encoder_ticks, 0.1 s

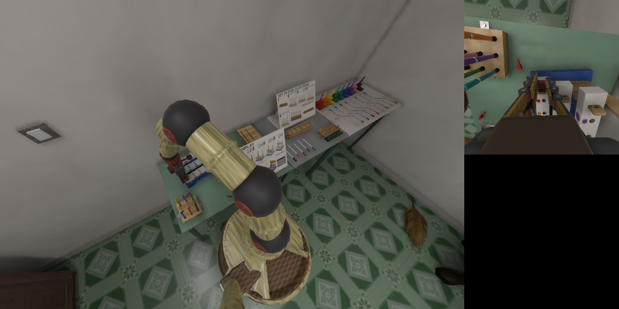R joints -16 21 37 91 0 30 -78, 558 148 95, 1 0 -100, 100 6 1, 18. Torso joints 249. Camera 37 152 969, 46 -33 -82, -58 -82 0
1871,2290,2472,3079,2048,2390,1160,18,249

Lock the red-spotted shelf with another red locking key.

1865,2290,2472,3079,2048,2391,1166,18,249
